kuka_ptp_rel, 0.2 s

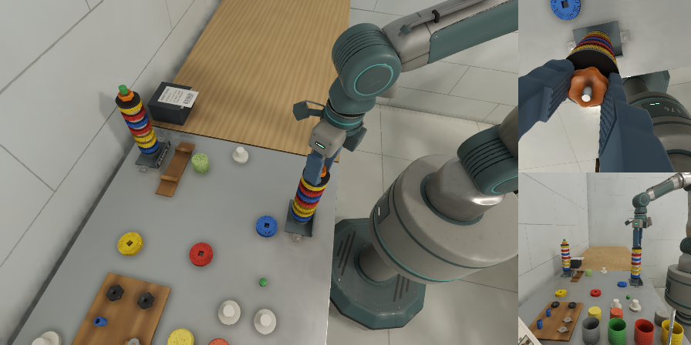R joints -32 4 112 0 64 -134, 393 223 240, 0 0 -100, -24 -97 0, 29. Torso joints 89. Camera 384 591 714, 21 -51 -83, -90 -44 4

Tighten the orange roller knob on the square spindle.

PTP_REL {A1 -0.27, A2 -0.04, A3 0.21, A4 -0.07, A5 -0.06, A6 8.21}
GRIP(0.0)
